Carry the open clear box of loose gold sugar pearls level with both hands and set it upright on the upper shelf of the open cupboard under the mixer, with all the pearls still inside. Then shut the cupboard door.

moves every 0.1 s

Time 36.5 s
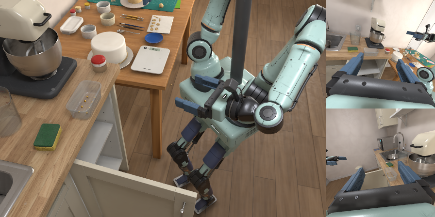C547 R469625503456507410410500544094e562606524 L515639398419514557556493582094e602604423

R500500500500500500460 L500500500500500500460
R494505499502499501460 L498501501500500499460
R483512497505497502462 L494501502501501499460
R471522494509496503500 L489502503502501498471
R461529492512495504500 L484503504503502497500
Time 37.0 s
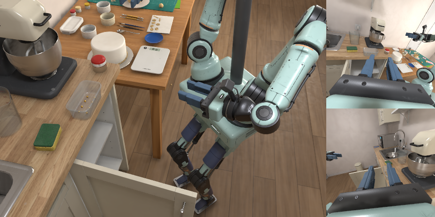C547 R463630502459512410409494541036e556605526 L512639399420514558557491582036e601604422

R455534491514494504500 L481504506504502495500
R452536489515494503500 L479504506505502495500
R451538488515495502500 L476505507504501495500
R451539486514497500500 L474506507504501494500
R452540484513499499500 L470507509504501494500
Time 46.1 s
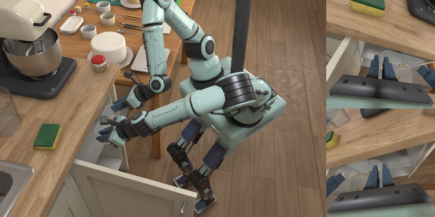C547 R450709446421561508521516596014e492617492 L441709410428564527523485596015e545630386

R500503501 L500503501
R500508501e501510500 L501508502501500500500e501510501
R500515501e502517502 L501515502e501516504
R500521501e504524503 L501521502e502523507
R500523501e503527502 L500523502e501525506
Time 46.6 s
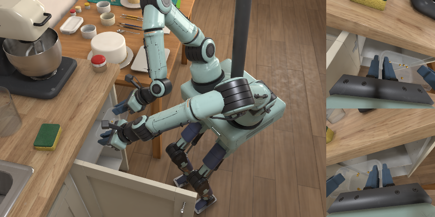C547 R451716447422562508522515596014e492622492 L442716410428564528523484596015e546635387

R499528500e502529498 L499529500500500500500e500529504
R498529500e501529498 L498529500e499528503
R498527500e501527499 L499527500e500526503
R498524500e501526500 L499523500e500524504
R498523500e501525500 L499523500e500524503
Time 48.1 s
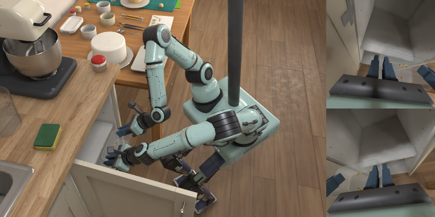C547 R450751446422562508522515596014e493658492 L441751410428564528523484596015e545670390

R498523501e499526501 L499523501e500524501
R498522500e499525502 L499521501e500522502
R499519500e500524503 L500518500e501520503
R499514500e501520504 L500514501e501516504
R499508501e501513503 L500508501e502509504
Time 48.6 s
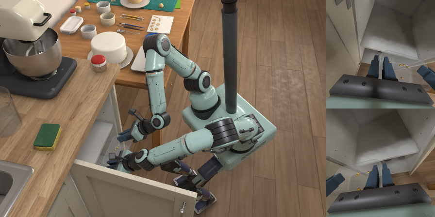C547 R450761446422562508522515596014e492669493 L441761410428564528523484596015e545680391

R499502501 L500502501e501503502
Le500500501
hold
hold
R489506504 L490506505
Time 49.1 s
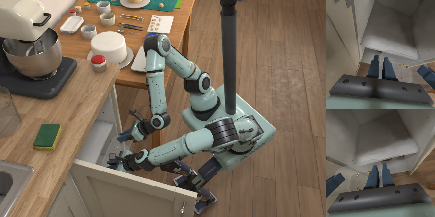C547 R450761446422562508522515596014e493670493 L441761410428564528523484596015e545680392

R478513509 L479513509
R466521513 L467521514
R460524516 L461524516
R454526518 L455526518
R450527520 L451527520
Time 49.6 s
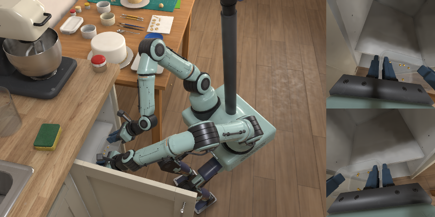C547 R434770452422562508522515596014e488674494 L426770416428564528523484596015e532690395

R448527521 L449527521
R450525520 L451525520
R454521519 L454521519
R458518518 L458518517
R462515516 L462515515
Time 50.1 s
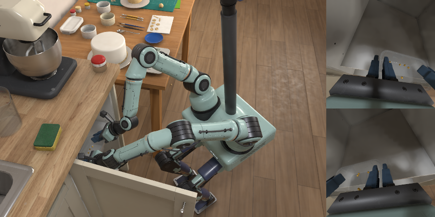C547 R414781461422562508521515596014e480682494 L405781424428564528523484596015e514706410

R467514514 L467513513
R473514511 L474513510
R480515509 L480514508
R487514506 L487514505
R492513503 L493512503
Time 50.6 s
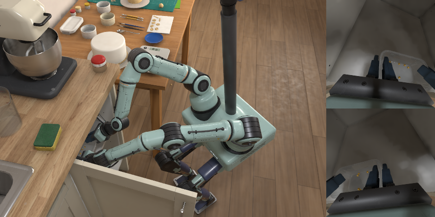C547 R404787464422562507521515596014e475688494 L395787428428564528523484596015e507722420

R497508502 L497507501
R499504501
hold
hold
hold
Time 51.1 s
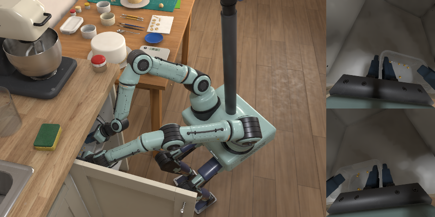C547 R403789464421561507521515596014e474690494 L395789428428564528523484596015e506725420

R500500501500502500528 L500500500500500500527
hold
hold
hold
hold
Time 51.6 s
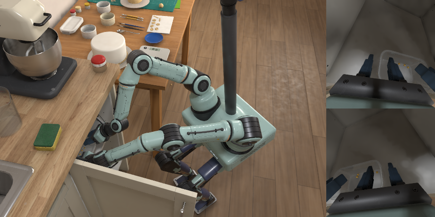C547 R403789465421561509523515596042e474690494 L395789428428564528523484596042e506725420

hold
hold
R507492498 L505493498
R515483498 L511485496
R524473497 L519475493
R531470496 L525471491
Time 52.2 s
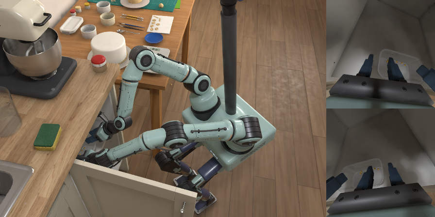C547 R409782464421561509523516596042e476686495 L399783426428564528523484596042e509717418

R539471491 L535471487
R546475485 L544472483
R549477480 L551474481
R549478478 L552475481
R547478478 L550478482
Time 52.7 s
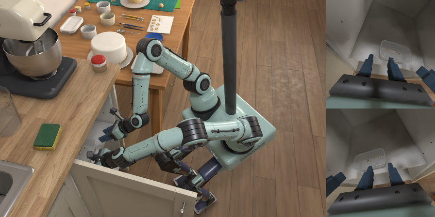C547 R429771456421561509523516596042e485676496 L419771419428564527522484596042e523695403

R544479479 L547479482
R540480481 L544481484
R536482482 L540482485
R533484485 L535485486500501500500
R528487487 L530487488
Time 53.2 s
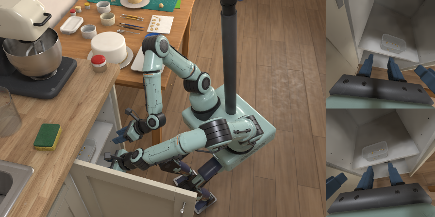C547 R447762448421561509523515596042e491671494 L438762411428564527523485596042e540683393

R518492491 L519493492
L509496497
hold
L500500500
hold
R500499500
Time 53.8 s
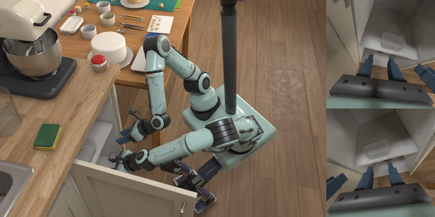C547 R450761447422561509523515596042e492671493 L441761410428564528523484596042e545680392

R500497500 L500497500
R500492500e502491500 L500492500e500492502
R500486500e503485499 L500485500e500485503
R500479500e503478499 L500479500e500478503
R500475500e503475500 L500476499e500475504
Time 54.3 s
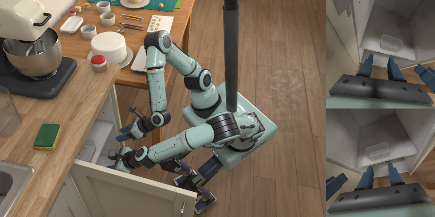C547 R450755447421561509523515596042e494666493 L441755410428564528523484596042e545676393

R499470500e504472502 L500470500e501471506
R499471500e503472502 L500470500e500471505
R500474500e502473500 L500473500e500473503
R500476500e501474499 L499476499e499475501
R500476500e501474499 L499477499e499476501
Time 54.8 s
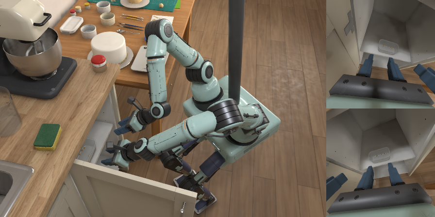C547 R450742446422561509523515596042e495654494 L441742410428564528523484596042e545663395

R499475500e501474500 L499476500e499475501
R500476500e501475499 L500476500e499475500
R500476500e501475499 L500475500e500475501
R500477500e500476499 L500477499e499476500
R500476499e500475499 L499476500e499475501
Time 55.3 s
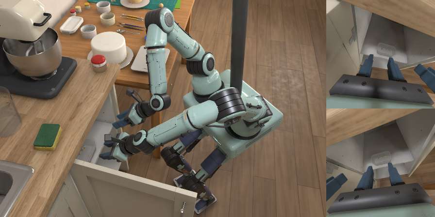C547 R450731447422561509523515596042e495642493 L441731410428564528523484596042e545652395

R499475499e500475500 L499475500e499475500
R499476499e500475499 L499476500e499475499
R500476500e500475499 L500476500e499475499
R500476500e499475499 L500476500e499475499
R500476500e499475499 L500476500e499475498
